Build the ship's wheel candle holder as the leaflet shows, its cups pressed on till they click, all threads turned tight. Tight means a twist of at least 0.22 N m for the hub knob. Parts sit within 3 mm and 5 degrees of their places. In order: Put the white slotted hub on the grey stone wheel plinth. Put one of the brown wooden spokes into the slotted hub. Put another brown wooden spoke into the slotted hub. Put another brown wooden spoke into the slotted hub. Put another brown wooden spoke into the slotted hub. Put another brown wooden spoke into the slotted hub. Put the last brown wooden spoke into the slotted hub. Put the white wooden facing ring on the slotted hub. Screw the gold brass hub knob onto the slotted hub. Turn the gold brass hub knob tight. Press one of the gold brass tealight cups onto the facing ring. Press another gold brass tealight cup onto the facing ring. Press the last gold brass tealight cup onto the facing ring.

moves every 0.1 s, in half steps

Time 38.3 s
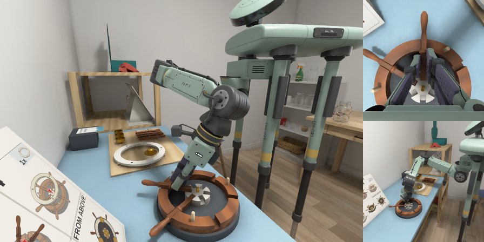C516 R497571346454588509519500598011e482502418

R500522500e500504498
R500514500
hold
hold
R500502500500500500510
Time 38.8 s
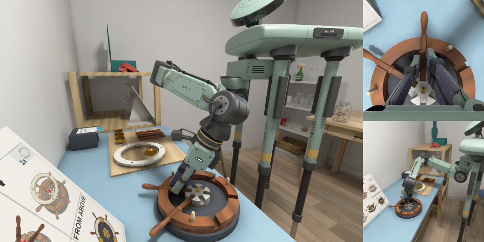C516 R497574346454588509519500598011e482503418

R500502502500500500507
hold
hold
R500490498
R500476498
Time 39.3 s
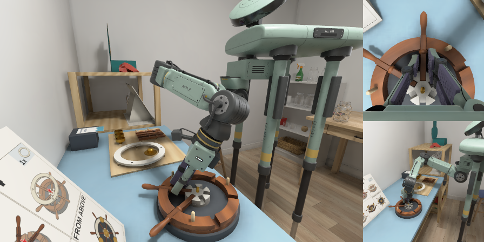C516 R497573346454588509519500598018e482503418

R497454504
R492434517500498500500
R481430543500494500500e496458559
R466442577500488500500e487460599
R455462603500486500500e481474630
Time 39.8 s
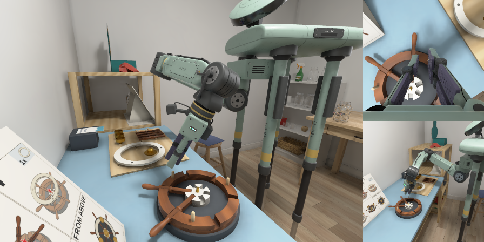C516 R492558357453588506513500599018e481495431

R450482613500484500500e482492643
R447494618502484500500e490502653
R447500618502484500500e500512655
R447502618502484500500e513520660
R447502620500484500500e527530662
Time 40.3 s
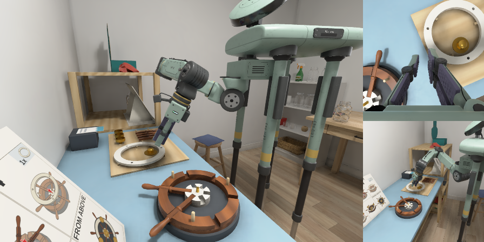C516 R479557388453588498498501600018e480496470

R449502618500484500500e543536658
R448504616502484500500e556540654
R447504620502484500500e572550650
R448502616500484500500e584552636
R449502620500484500500
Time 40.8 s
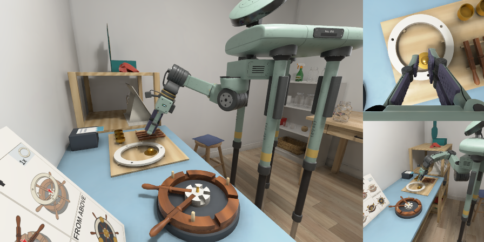C516 R466557418454588491483501599018e496508510

R449502618502484500500
R447502618502484500500
R448502616500484502500e600554574
R449504620500482502500e599550560
R449504618502484500500e585548547
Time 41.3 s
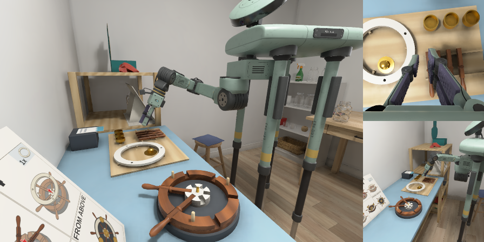C516 R453558448456588484468501595018e521523533

R450510615502484500500e571548533
R453520605500486500500e558546525
R464530581500488502500e542540515
R473542558502492502500e529534508
R484544534502494500500e519528506
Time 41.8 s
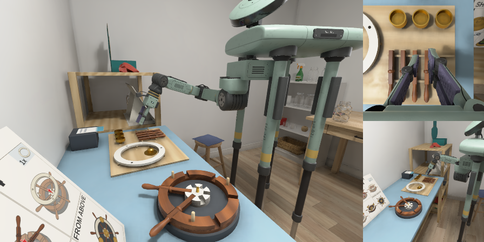C516 R443565470457588480458501591018e535534539

R494536515
R501528504
hold
hold
hold
hold
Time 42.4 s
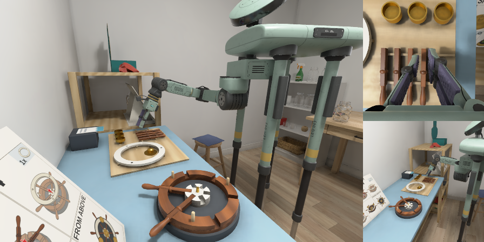C516 R443570471458588480458500591018e537537539

R500510500
R500520500500502500500
R498528500
R500528500
R500524500
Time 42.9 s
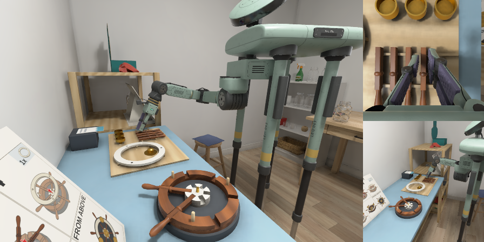C516 R443575471458588480458500591018e537540539

R500520500500502502500
hold
hold
hold
R500500500500500500488
hold
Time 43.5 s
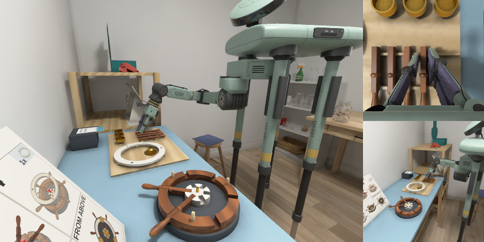C516 R442577471457588481459500591018e538542539

hold
hold
hold
hold
hold
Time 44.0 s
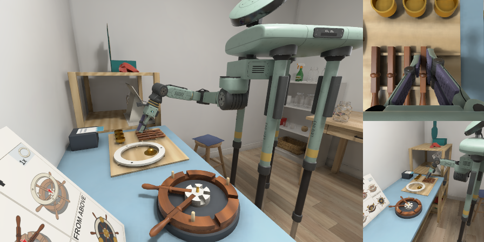C516 R442577471457588481459500591011e538542539

hold
R500482500
R502462498
R506438487500504498500e488456502
R514426472500510498500
R530430438500520500500
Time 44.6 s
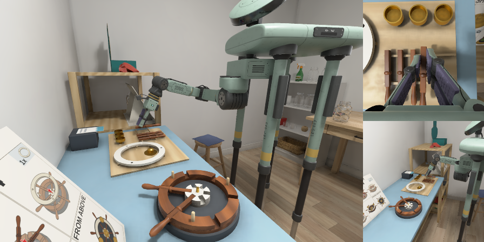C516 R444566469457588482462500593011e535534539

R546446405500532500500
R556470388502538500500e423424468
R559484383500540500500e407422450
R561494381498540500500e392426427
R561498379498542498500e379424405
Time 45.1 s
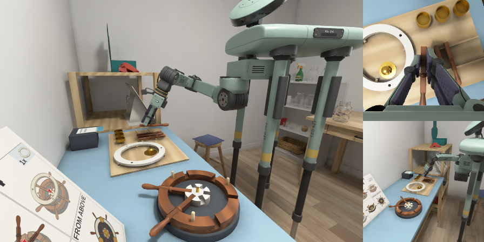C516 R458558441452588497493500600011e515516528

R561500379500542498500e375422379
R561498379500542498500e380426356
R561498381498542500500e396436340
R561498379498542500500e413442326
R561500381500540498500e435454323
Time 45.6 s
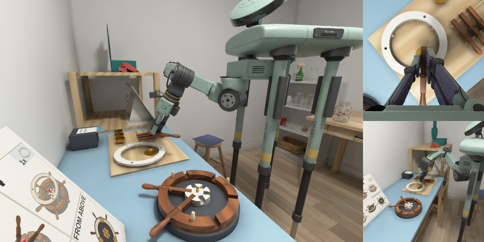C516 R473557410455588514530500595011e486498491

R561498379500542498500e452464319
R563498379498542500500e471474320
R563498379498542500500e487484326
R563498381498540500500e501494338
R561498381498540500500e514504347
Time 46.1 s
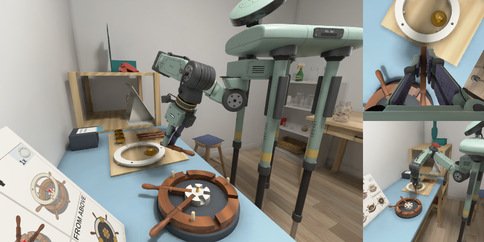C516 R489557380463588530563500578011e480492445

R563498379498540500500e525510352
R561498381498540500500e535514362
R563500381498540500500e543520367
R563506381498540500500e552528372
R560516385498538500500e557534384
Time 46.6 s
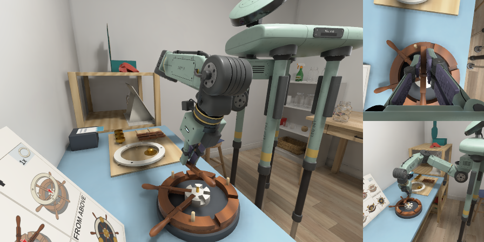C516 R505557349477588541587500550011e490496408

R550528401498532500500e554538402
R537542427498524500500e541540428
R522552453498516500500e523536459
R511550476
R501536494
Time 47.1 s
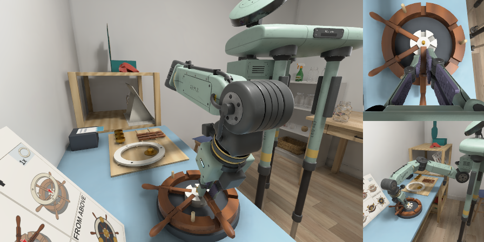C516 R514567332485588545595500531011e500505391

R498520500
R498508500
hold
hold
R500504500
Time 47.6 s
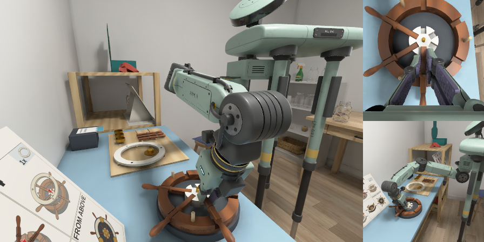C516 R514569331485588545595500532011e499507391

R500510500500498500500
R500516500e502500498
R500516500e504492499
R500518500e504492499
R500518500e504494499
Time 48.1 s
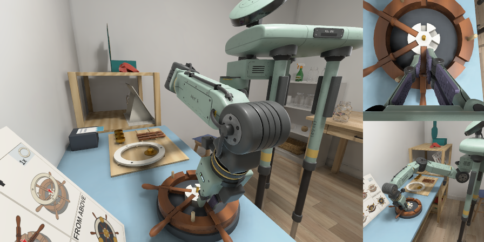C516 R514573332484588545594500533011e499506390

R500512500
hold
hold
R500502500500500500510
R500502500500500500507
hold
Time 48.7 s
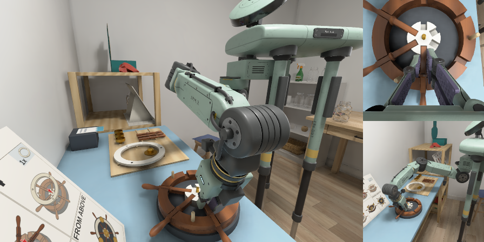C516 R514574332484588545595500533015e500506390

hold
R500492500
R500476500
R497454504500502500500
R492434515500504500500e497462521
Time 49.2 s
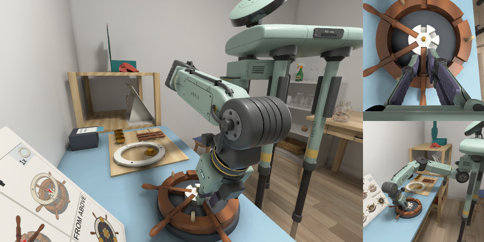C516 R514570332485588545595500532018e500504391

R481430541500512500500e481454543
R463442575500524500500e459452574
R448462599500532500500e444462598
R442480612500536500500e444466612
R442492614502538498500e450472615
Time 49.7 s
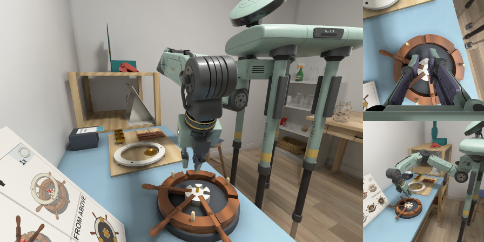C516 R504557351493589546599501512018e490493411

R442498614502538498500e459476616
R440500615502538498500e461488620
R441502617502538500500e460512624
R442502614502538500500e470514623
R441504617502538500500e486504623
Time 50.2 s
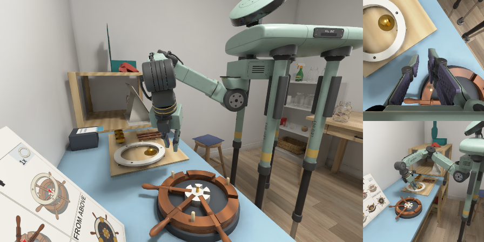C516 R490557380509589545598500479018e480491442

R442502614502536498500e501492619
R442502614502536498500e509494616
R442502614500536500500e514496611
R441502617500538500500e522498608
R440502615502538500500e527498597
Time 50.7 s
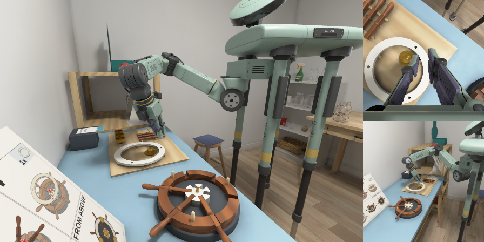C516 R475557410524589540586499449018e483490472

R440502615502536500500e529500587
R440502615502536500500e531502583
R440502615500536500500e532504575
R444504610502536500500e531508565
R442504612502536502500e528510557
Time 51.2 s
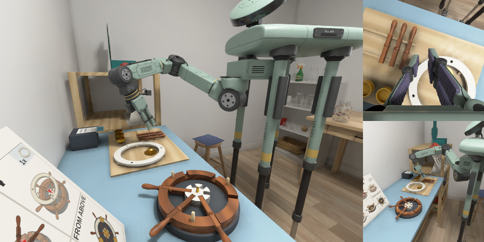C516 R460558439536588530565499424018e491491493

R443510608502534500500e523516550
R450518599500530500500e515518538
R458532582500526500500
R469542558502518502500
R482544531502510502500
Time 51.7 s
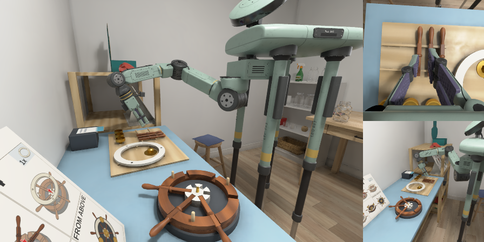C516 R448564462543588520543499410018e494497502

R491538511
R498524502
R502512500
hold
hold
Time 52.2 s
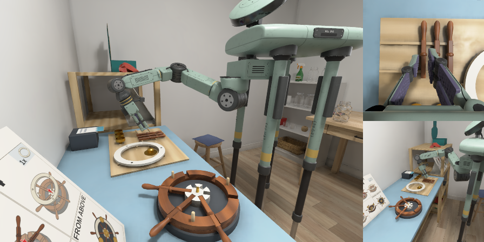C516 R447570464543588520542500409018e493500504

hold
R498510498
R498518498e496504497
R498526498e496508499
R500526500500502500500e496510501
R500526500
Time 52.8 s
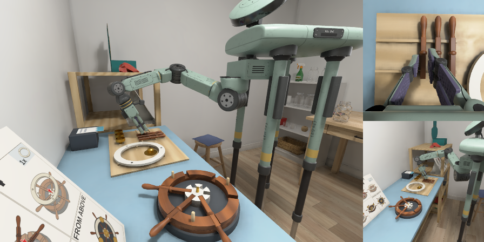C516 R447574464543588519542500409018e492502503

R498520500
hold
R500504500
hold
R500500500500500500488
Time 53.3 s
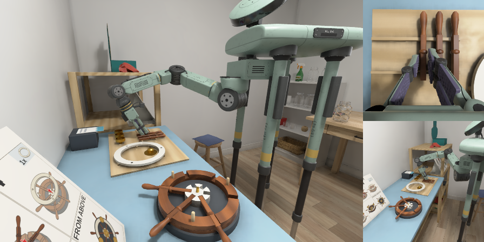C516 R446577464543588519541500409018e492503503

hold
hold
hold
hold
hold
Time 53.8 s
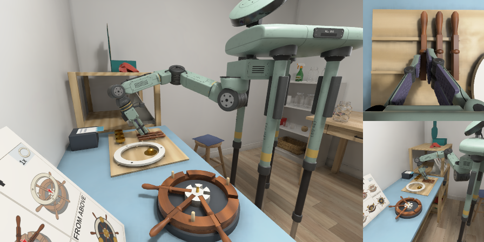C516 R446577464543588519541500409011e492503503

hold
hold
R500484500
R502464500
R507438491500496500500e511466494
R515426476500490500500e510456487
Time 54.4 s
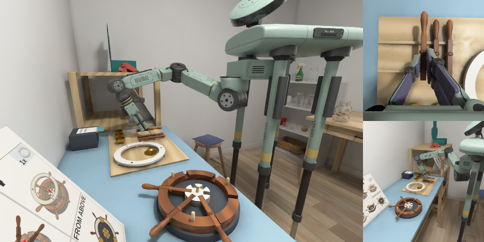C516 R447568463542588520543500410011e493500503

R531430444500478500500e505454475
R547446413500466500500e496462466
R557466396502460498500e484474456
R562480387500456498500e477480447
R562492389500456498500e472488441
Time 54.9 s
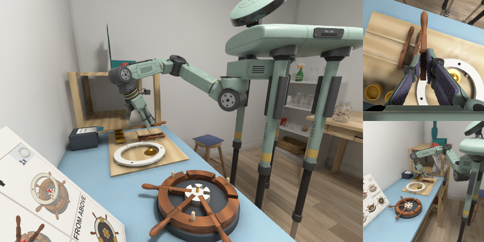C516 R460558439534588533569500428011e491491494

R562498387498456500500e469492433
R563498383498456500500e468494424
R564498387500456498500e469496415
R564498385500456498500e470500405
R562498387500456500500e473502401
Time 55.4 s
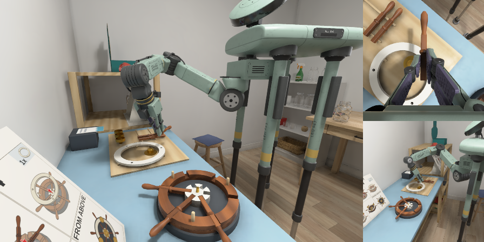C516 R476557410519588544592500460011e484489473

R564498387498456500500e478504394
R564498385498456500500e485504387
R563500383498456500500e493506382
R562500385500456498500e500510379
R562500385500456498500e508514376
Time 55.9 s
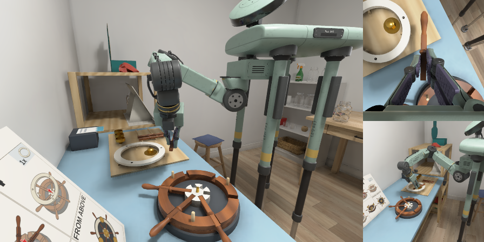C516 R493557380501588548600500499011e481491443

R560504389498456500500e517514381
R557516396498458500500e524518388
R551526409498464500500e525524400
R535542431498474500500e517530427
R523550457498484500500e508530453
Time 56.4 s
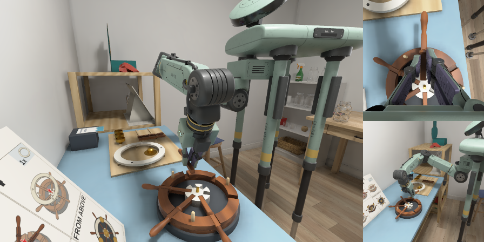C516 R505563357486588545595500530011e486496416

R510548481498492500500e501524478
R503536494
R498518500
hold
hold
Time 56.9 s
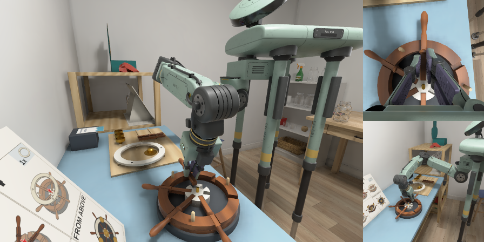C516 R506569356485588544595500532011e486500413

R500500500
R500502500
R500506500500498500500
R500510498
R500514498500498500500
R500516500
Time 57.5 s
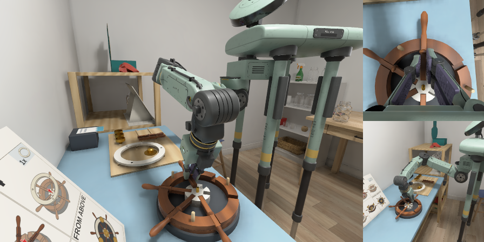C516 R506571355485588544594500533011e485501412

R500518500
R500516500
R500512500
hold
hold
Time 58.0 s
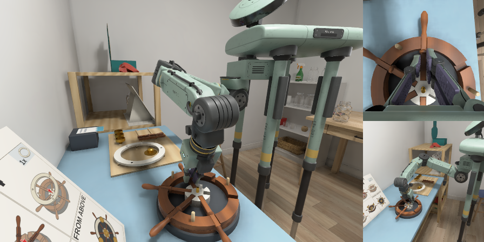C516 R506574356484588544594500533011e485503412

R500502500500500500510
R500502500500500500507
hold
hold
R500490500
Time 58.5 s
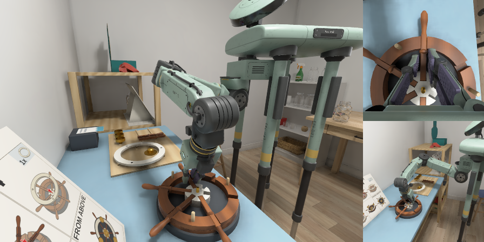C516 R506574356484588544594500533018e485503412

R500474500
R495452509500504500500e504470514
R490430519500508500500e502458530
R474428546500518500500e493456555
R456444580500532500500e479464589
